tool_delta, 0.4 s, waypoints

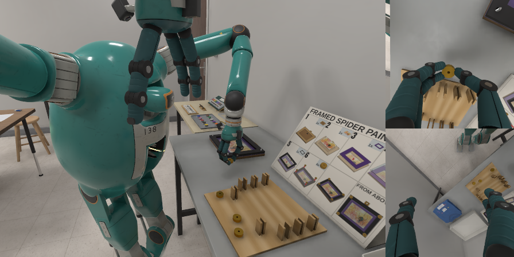R -35 71 301, 0 100 0, 42 0 91, 126, tips 0 -75 146, 12 74 147, -12 74 147. L 146 421 734, -1 100 0, 85 1 52, 16, tips 0 17 145, 12 -16 146, -12 -17 146. Base. Camera 1264, 0 37 93, 100 1 0

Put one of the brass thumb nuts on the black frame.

R500501499500500500500i500500500m500500500 L582576503500500461485t500484493i500512496m500513495 B500500500
